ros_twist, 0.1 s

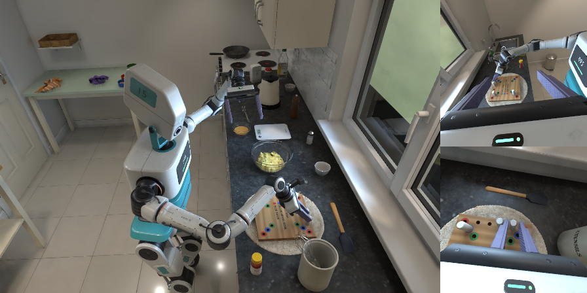R 690 -66 994, 59 11 -80, 18 -98 0, 27. L 397 204 1312, 26 -87 -43, -96 -27 -4, 128. Base. Camera 477 -928 2019, -14 78 -61, 99 15 -4

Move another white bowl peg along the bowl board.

right_twist: {linear: {x: 0.034, y: 0.004, z: -0.084}, angular: {x: 0.00, y: 0.00, z: 0.00}}
right_gripper: {position: 0.027}
left_twist: {linear: {x: 0.000, y: 0.000, z: 0.000}, angular: {x: 0.00, y: 0.00, z: 0.00}}
left_gripper: {position: 0.128}
cmd_vel: {linear: {x: 0.000, y: 0.000}, angular: {z: 0.00}}
